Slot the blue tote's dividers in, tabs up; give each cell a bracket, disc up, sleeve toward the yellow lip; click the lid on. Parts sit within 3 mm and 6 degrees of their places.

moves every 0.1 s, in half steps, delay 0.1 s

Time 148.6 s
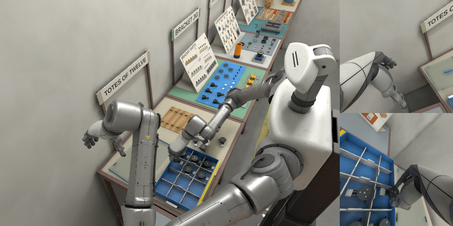C544 R501761435487599509420495440020t514525634i516575635m507548573r489545564e589720507 L444658377500600500591500459104t509510633i525388635m506387635r489387631e484657294

R502500504t499505499
Rt500505499
Rt499505499
Rt499505499
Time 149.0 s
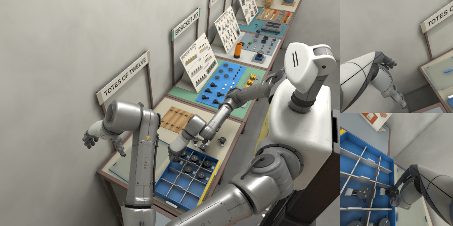C544 R501761435487599509420495440019t514525634i516575635m507548573r489545564e590720507 L444658377500600500591500459104t509510633i525388635m506387635r489387631e484657294

Rt499505499
R503500499t499505499
R504510500t499505499
R503524502500498500500t499505499
R503534502t499505499
R502536501t499505499
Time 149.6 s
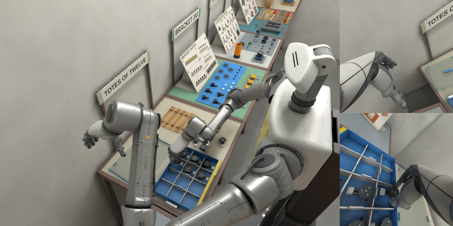C544 R501765435487599509421496439019t514525634i516575635m507548573r489545564e591721506 L444658377500600500591500459104t509510633i525388635m506387635r489387631e484657294

R502534501t499505499
R503528499t499505499
R504520500t499505499
R504512500t499505499
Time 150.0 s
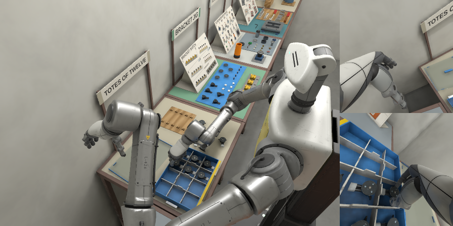C544 R501772435487599509421496439019t514525634i516575635m507548573r489545564e593723505 L444658377500600500591500459104t509510633i525388635m506387635r489387631e484657294

R502508501t499505499
Rt499503499i500497499
Rt500501500i500499500
R503500499t500499500i500501500
